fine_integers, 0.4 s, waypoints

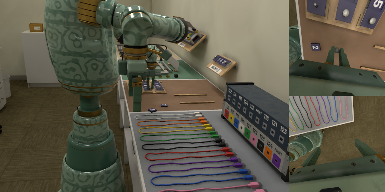R 159 -580 289, 0 0 -100, 0 -100 0, 110. L 347 186 69, 1 0 -100, 100 -1 1, 15. Base. Camera 75 -1277 557, 15 93 -34, 99 -15 3
15929,-57981,28902,-31406,17,47,11000,34653,18602,6945,22280,22091,65,1506,0,0,0

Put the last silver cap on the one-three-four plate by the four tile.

15938,-57993,28899,-31415,17,45,11000,29111,25876,6638,22310,22123,33,800,0,0,-3
